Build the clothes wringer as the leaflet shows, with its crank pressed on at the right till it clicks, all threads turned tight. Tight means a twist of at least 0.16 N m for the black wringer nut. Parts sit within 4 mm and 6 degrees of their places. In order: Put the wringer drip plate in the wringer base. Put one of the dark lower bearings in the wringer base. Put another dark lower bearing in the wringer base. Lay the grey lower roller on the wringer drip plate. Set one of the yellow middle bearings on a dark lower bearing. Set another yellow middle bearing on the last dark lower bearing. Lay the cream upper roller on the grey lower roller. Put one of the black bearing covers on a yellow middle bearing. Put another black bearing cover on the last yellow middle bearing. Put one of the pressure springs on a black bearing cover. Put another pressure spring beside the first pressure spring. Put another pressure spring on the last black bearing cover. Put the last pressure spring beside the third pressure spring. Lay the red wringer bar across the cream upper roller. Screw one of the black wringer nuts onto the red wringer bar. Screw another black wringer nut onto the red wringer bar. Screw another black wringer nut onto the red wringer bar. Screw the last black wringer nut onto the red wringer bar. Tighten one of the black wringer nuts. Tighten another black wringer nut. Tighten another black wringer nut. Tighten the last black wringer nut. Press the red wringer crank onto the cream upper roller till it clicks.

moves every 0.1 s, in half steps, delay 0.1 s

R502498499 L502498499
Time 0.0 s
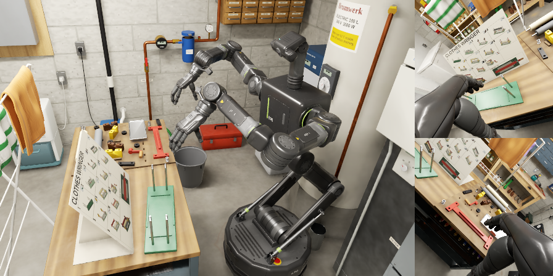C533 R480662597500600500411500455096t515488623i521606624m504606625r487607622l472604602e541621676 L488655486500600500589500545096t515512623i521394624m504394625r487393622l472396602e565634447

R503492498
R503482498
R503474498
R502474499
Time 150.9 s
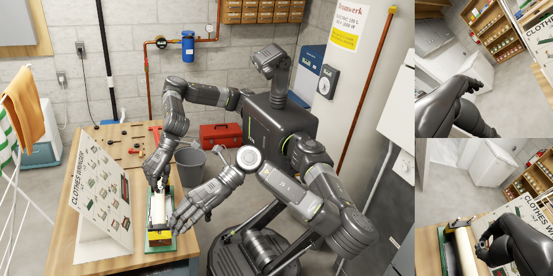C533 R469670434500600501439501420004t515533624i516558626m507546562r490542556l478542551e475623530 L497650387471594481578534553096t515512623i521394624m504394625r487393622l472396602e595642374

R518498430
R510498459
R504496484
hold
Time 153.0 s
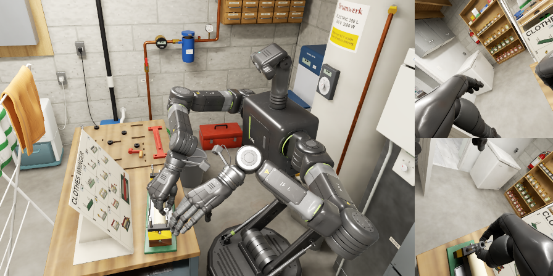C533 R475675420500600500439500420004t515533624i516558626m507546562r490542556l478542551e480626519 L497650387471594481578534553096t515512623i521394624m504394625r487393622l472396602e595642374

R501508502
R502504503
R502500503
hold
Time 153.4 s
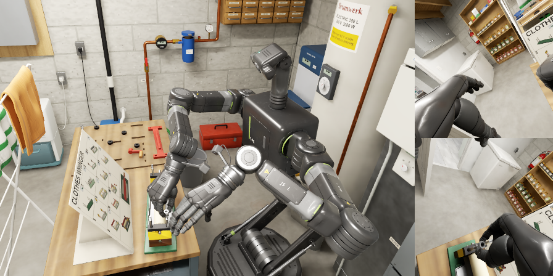C533 R475677420500600500439500420004t515533624i516558626m507546562r490542556l478542551e480627519 L497650387471594481578534553096t515512623i521394624m504394625r487393622l472396602e595642374

hold
R501512502
R501528502e497526495
R502540503e493542497
R500542504e493548497
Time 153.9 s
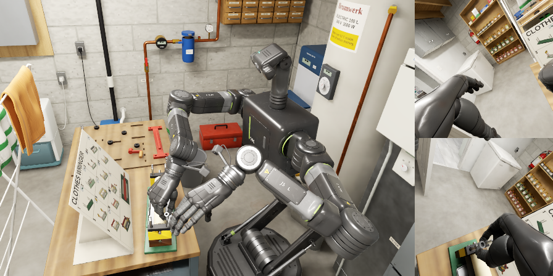C533 R475681420500600500440500420004t515533624i516558626m507546562r490542556l478542551e479629519 L497650387471594481578534553096t515512623i521394624m504394625r487393622l472396602e595642374

R499532503e497538495
R502524503t502506498i501495498r500501500e500520496
R502512503t500502499i500498499
Rt500499500i500501500r500499500
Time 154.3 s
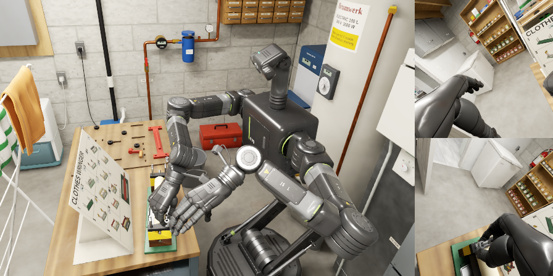C533 R475687420500600500439500420004t516533624i516558625m507546562r490542556l478542551e478637519 L497650387471594481578534553096t515512623i521394624m504394625r487393622l472396602e595642374

Rt500499500i500501500r500499500
Rt500498500i500502500
Rt500498500i500502500
Rt500495500i499506500m500500502r500500501l500499501
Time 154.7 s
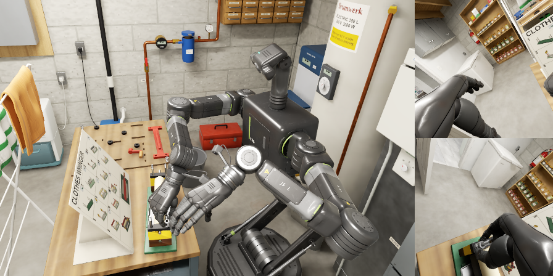C533 R475688420500600500439500420007t515531624i516560625m507546562r490542556l478542551e478637519 L497650387471594481578534553096t515512623i521394624m504394625r487393622l472396602e595642374

Rt500497500m500497504r500498503
Rm500497506r500499506l501498505
R501498502m500499504r500499504l500499503
R502486503m500500503r500500503l501498506
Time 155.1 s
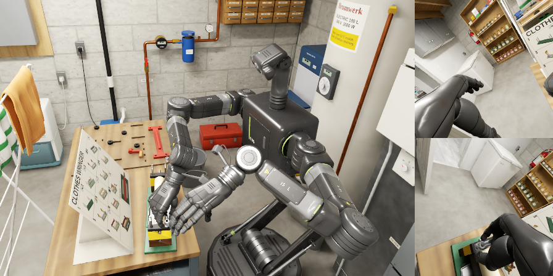C533 R475688420500600500439500420012t515528624i515565626m507543567r490540560l478540554e478637519 L497650387471594481578534553096t515512623i521394624m504394625r487393622l472396602e595642374

R500464504m500500502r500500502
R490444518500502500500t500498500i500502500m499500502r500500502l501499504
R473438540500506500500m499500502r500500502
R455444565500508500500m500500502r500500502
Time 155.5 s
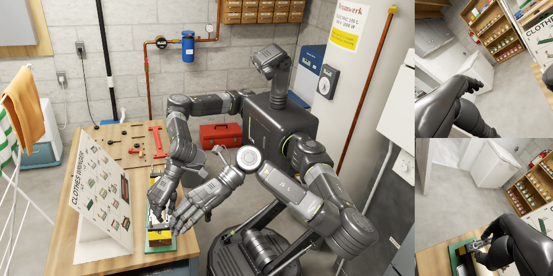C533 R473679423500600500438500421014t515526624i515567626m506543570r490540564l479539559e477633522 L497650387471594481578534553096t515512623i521394624m504394625r487393622l472396602e595642374

R442462582500510500500m500500502r500500502e473478571
R436478591500512500500m500500502r500500502
R435488593500512500500m500500502
R435492593502512499500m500500502
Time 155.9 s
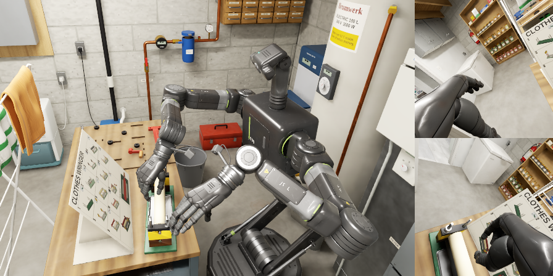C533 R460673441500600500432499427015t515526624i515568626m506543572r490540566l479539559e471630539 L497650387471594481578534552096t515512623i521394624m504394625r487393622l472396602e595642374

R435494593502512499500m500501502e484500582
R433494594500514500500e489498582
R435494593500512500500e493502577
R435494593500512500500e496506575
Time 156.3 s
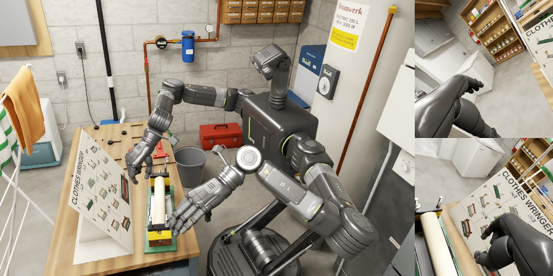C533 R448673457500600500426500432015t515526624i515568626m506543574r490540566l479539559e469630551 L497650387471594481578534553096t515512623i521394624m504394625r487393622l472396602e595642374

R433494594500512500500e501502574
R433494594500512500500
R432492593500512500500
R434494592500514500500
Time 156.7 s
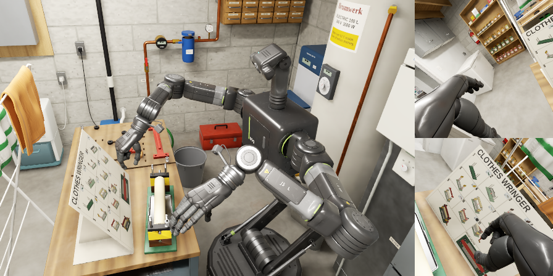C533 R434672476500600500421500439015t515526624i515568626m506543574r490540566l479539559e469631567 L497650387471594481578534553096t515512623i521394624m504394625r487393622l472396602e595642374

R433494594500514500500
R433494594500512500500
R435494593500512500500e512500547
R438494590500512500500
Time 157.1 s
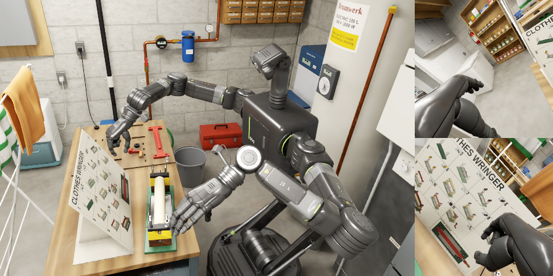C533 R418671497500600500415500447015t515526624i515568626m506543574r490540566l479539559e471633582 L497650387471594481578534553096t515512623i521394624m504394625r487393622l472396602e595642374

R438492587501512502500
R447498574501510502500
R462504553500508500500
R473516540500506500500
